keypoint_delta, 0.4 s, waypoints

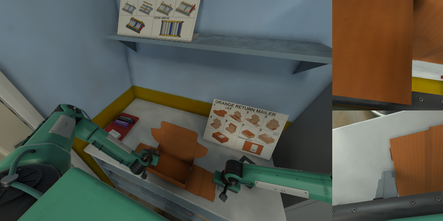R 280 736 218, 0 100 0, -90 0 43, 0. L -63 726 421, 32 65 69, -91 0 42, 2. Base. Camera 766, 0 66 75, 100 0 0

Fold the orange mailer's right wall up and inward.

R495518500504500498496500502 L499505501504500500495500503 B500500500
